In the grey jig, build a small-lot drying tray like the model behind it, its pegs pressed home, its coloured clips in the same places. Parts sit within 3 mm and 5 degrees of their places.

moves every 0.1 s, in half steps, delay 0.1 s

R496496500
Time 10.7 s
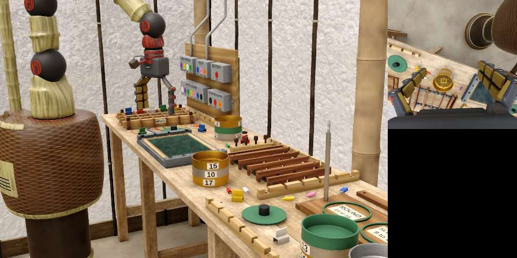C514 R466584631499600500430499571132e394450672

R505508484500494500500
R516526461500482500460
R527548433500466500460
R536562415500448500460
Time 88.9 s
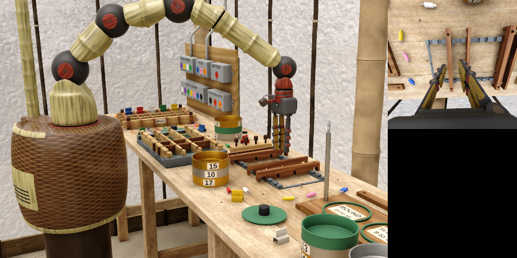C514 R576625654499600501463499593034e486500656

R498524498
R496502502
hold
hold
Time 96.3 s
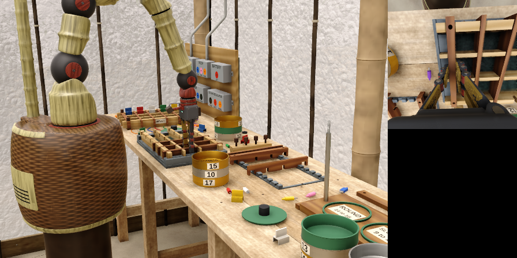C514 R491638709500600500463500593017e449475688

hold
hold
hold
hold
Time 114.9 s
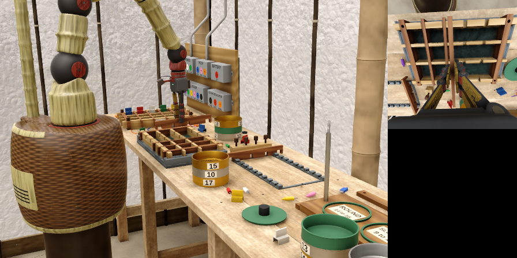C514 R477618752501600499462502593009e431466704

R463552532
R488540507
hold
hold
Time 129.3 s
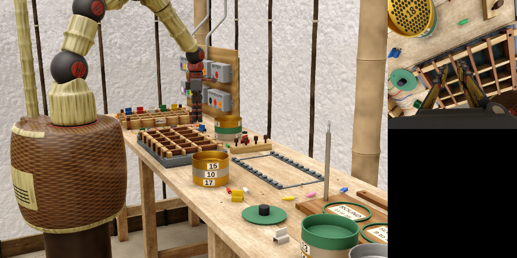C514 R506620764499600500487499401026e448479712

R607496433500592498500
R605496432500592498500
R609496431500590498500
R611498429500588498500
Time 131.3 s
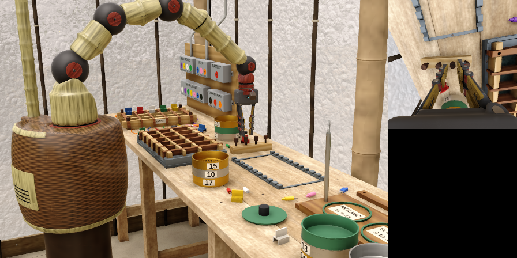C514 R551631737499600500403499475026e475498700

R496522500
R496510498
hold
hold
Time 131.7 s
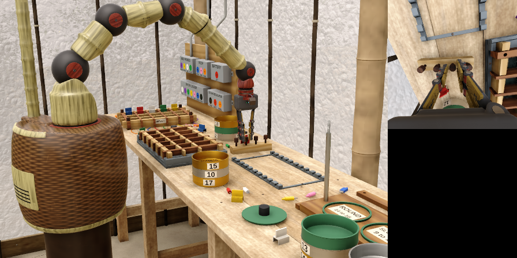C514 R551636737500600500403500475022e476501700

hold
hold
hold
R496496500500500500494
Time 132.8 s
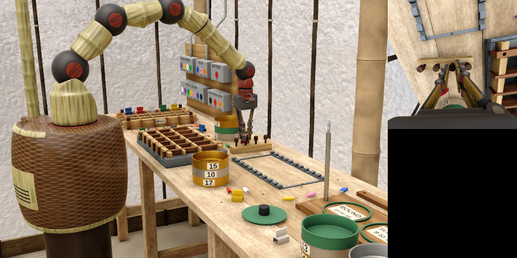C514 R551635737500600500403500475016e476501701

R494418498
R490376496
R473370487500498502500
R439392467500494502500
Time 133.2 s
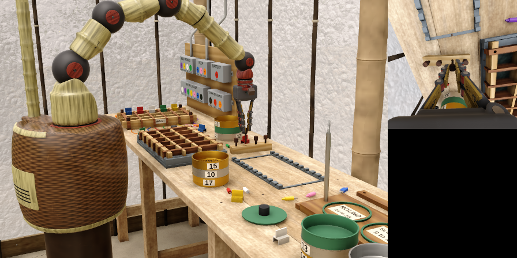C514 R550623737501600500403501475016e471492699

R404430448500488502500
R381470435498484502500
R381492435498484502500
R404518448498488502500
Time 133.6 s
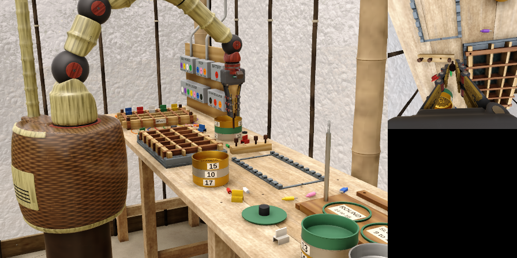C514 R534607728501600501405501468016e457474691

R437532467
R471526485
R490510496
hold
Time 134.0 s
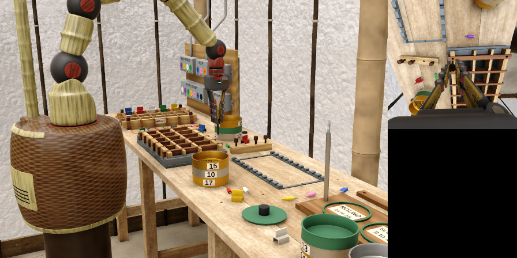C514 R520612721500600500407500463016e451470688

hold
hold
hold
hold
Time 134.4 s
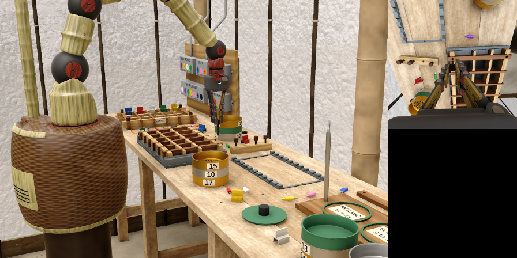C514 R520612720500600500407500463016e451469688

R498514500
R496528500
R496534500
R498526502
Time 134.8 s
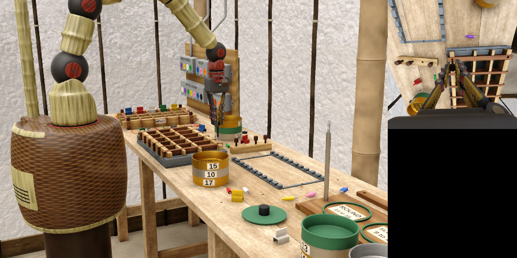C514 R520615720500600500407500463016e453471688

R498518500
R496512500
R498510500
R498512500
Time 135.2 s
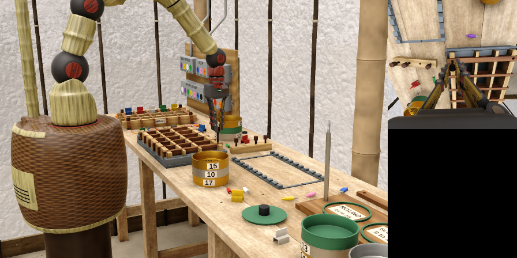C514 R520620721500600500407500463016e455473689

R498508500
hold
hold
hold
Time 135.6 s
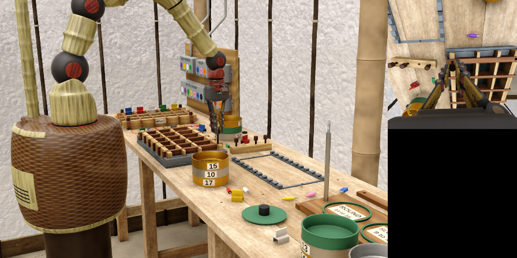C514 R520622721500600500407500463015e455475690

R498516498
R498534498
R496542500
R496532500
R496524500
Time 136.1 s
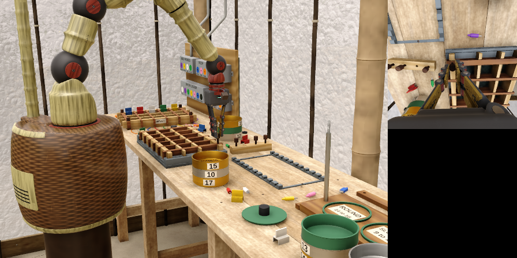C514 R520627721500600500407500463015e458478691

R496524498
hold
hold
hold
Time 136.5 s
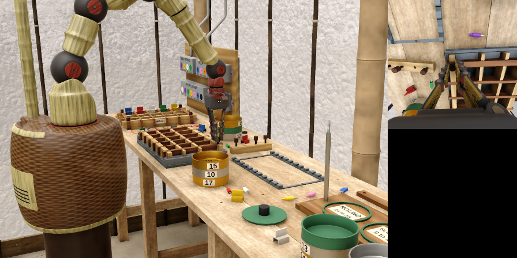C514 R520631721500600500407500463015e459480692

hold
R496512498
R496520498
R496526498
R496524498
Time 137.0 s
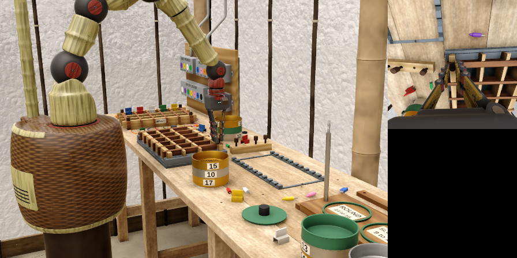C514 R520632721500600500407500463015e460481692

R494518498
hold
R494512498
hold
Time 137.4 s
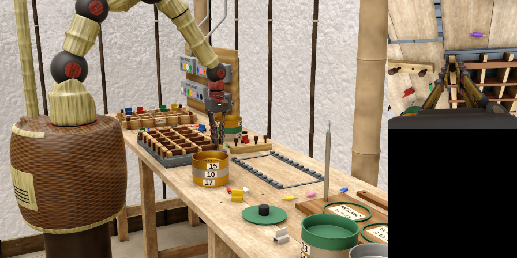C514 R520634721500600500407500463016e461482693

hold
R494506498
R494502498500500500513
hold
hold
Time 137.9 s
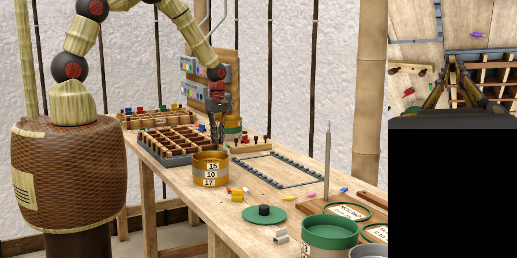C514 R520634721500600500407500463016e461482693

hold
hold
hold
hold
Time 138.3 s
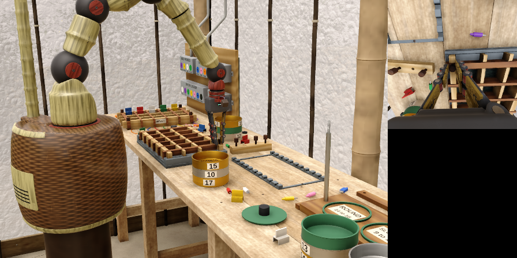C514 R520634721500600500407500463025e461482692

hold
R496498498
R496476498
R502450502500500500505
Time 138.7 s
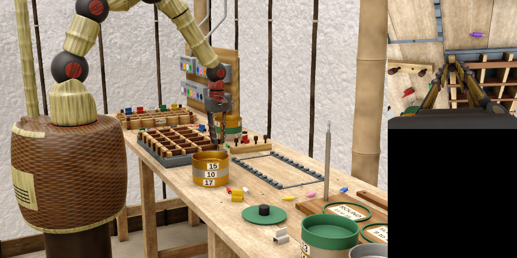C514 R520634721500600500407500463028e461482692

R529426519500504500500
R556428536500510500500
R584454552500516500500
R590488556500518500500
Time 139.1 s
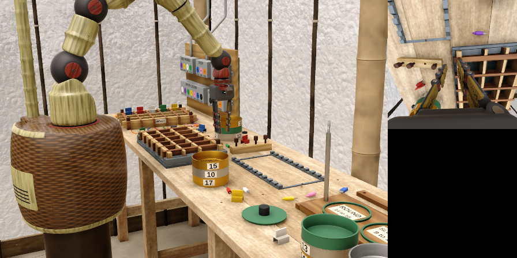C514 R527621726500600500406500467029e459478692

R570518543500514500500
R543530526
R514520509
hold
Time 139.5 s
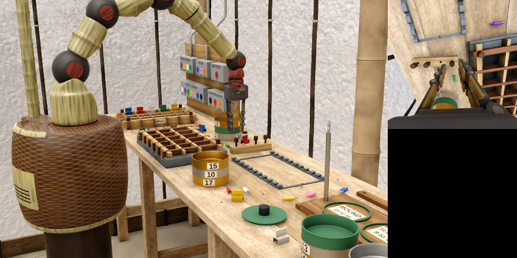C514 R541625733499600499403499475034e467487697

R496494498
hold
hold
R498498502
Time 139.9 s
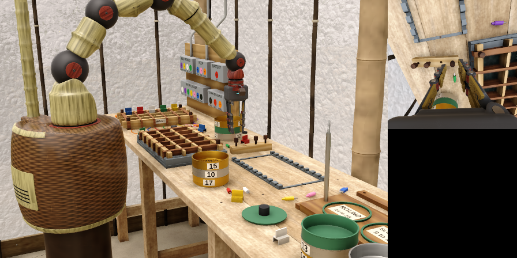C514 R541625733500600500403500474034e468488697

hold
R496496502
hold
hold
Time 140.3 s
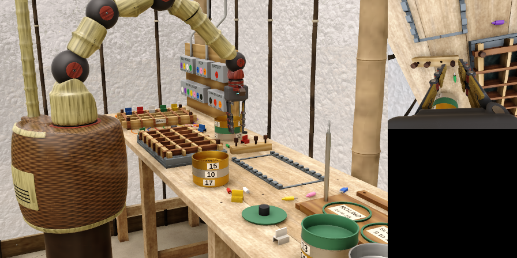C514 R541625734500600500403500474034e468488697

hold
R496512502
R494526506
R492538506
R496536504500500500476
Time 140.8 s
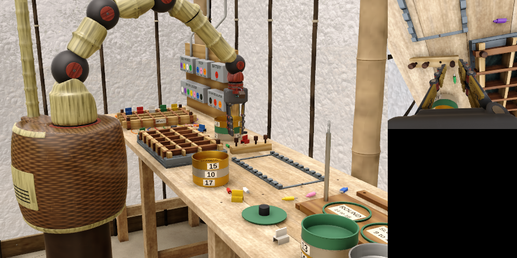C514 R540629734500600500403500474034e468490698

R496530500
R496522500
R496510498
hold
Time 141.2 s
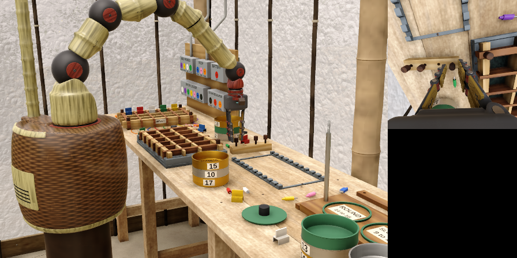C514 R540636735500600500403500474025e471494700

hold
hold
hold
R498496500500500500494
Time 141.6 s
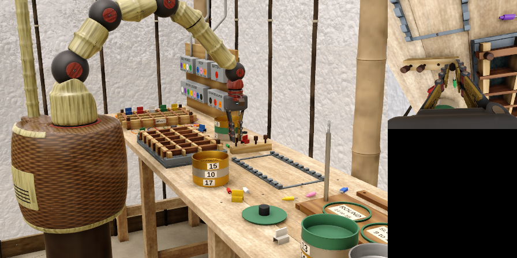C514 R540636734500600500403500474016e471494699

R498492500
R498464500
R496430500
R494394500
R484382493
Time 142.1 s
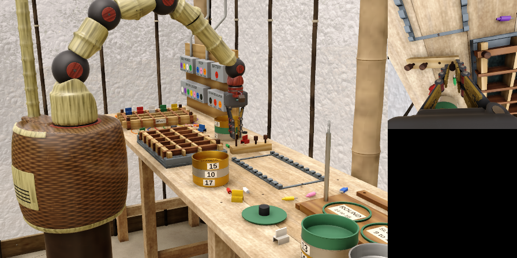C514 R540630735500600500403500474016e469490698

R457392480
R425416465500498500500
R398454452500496500500
R386478447500494502500
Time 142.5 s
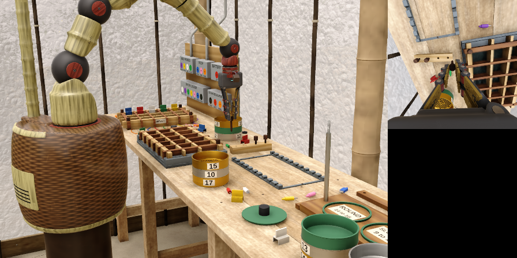C514 R530608730501600501404501474016e453471691

R378496445498494504500
R382498445498492502500
R382500443498492502500
R380498443500492502500
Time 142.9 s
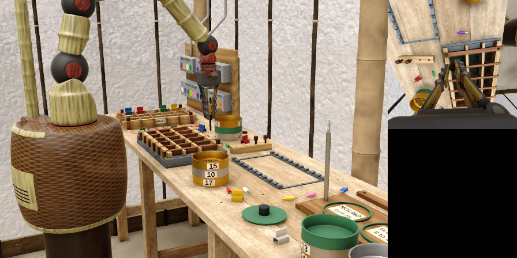C514 R510607720501600500405501470016e442463686

R380498443500494502500
R380498443500494502500
R384502443498494502500
R392508447
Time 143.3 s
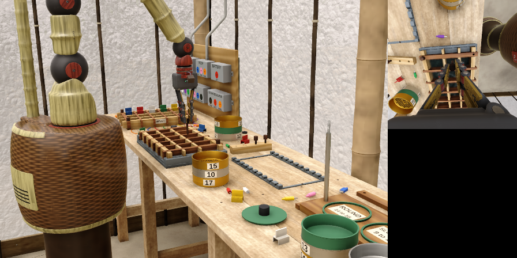C514 R486607709501600501406501465016e427456678

R420520461500496502500
R451530476500498502500
R480522489
R494508496
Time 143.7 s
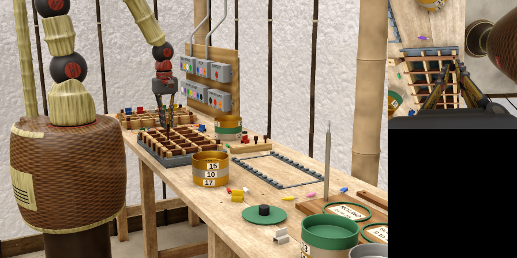C514 R468612700500600500407500463016e420454674

hold
hold
hold
hold
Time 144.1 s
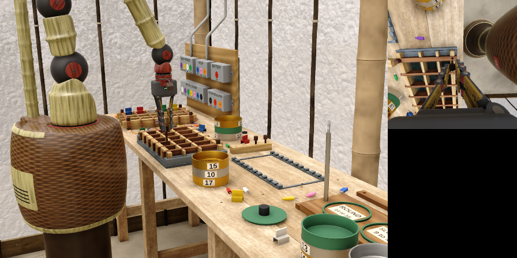C514 R468612700500600500407500463016e419454674

R500498496
R502498496
hold
R500498498
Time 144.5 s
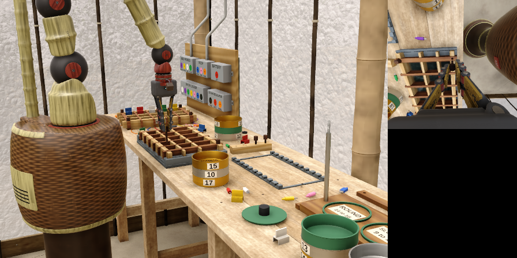C514 R469612700500600500407500463016e420454674

hold
hold
R498512498
R498526498500500502500
R498530498
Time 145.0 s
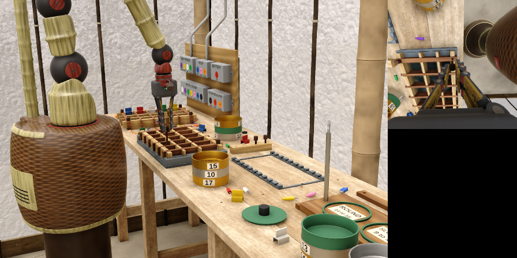C514 R468614700500600500407500463016e422455676

R500522500500500502500
R500516498
R498512498
R498512498
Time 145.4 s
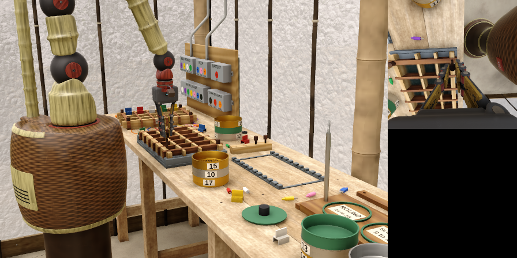C514 R469619700498600500407498463016e426458677

R498514498
hold
hold
hold
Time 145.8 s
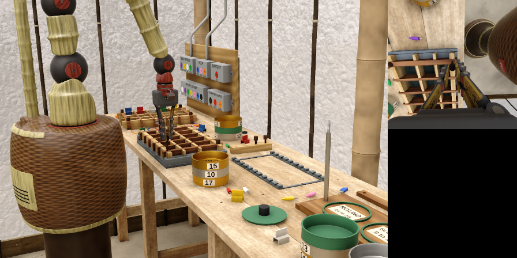C514 R469622700498600500407498463016e427459678

hold
R498516498
R498534500
R498542500
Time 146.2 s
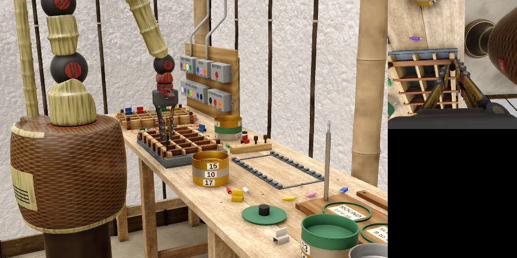C514 R469622700499600500407499463016e428459678

R498532498e521526513
R498524498
R496522496
hold
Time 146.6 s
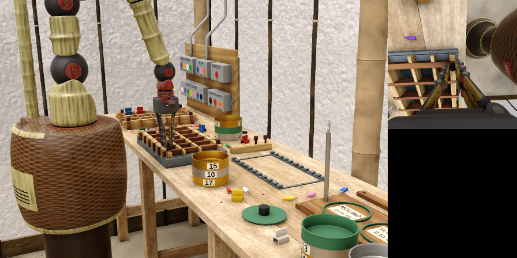C514 R469629700499600500407499463015e432464681

hold
hold
R496512498
R496520498
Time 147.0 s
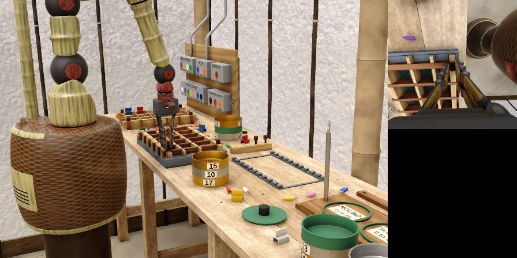C514 R469630700499600500407499463015e433465681

R496524498
R496522496
hold
R496512498
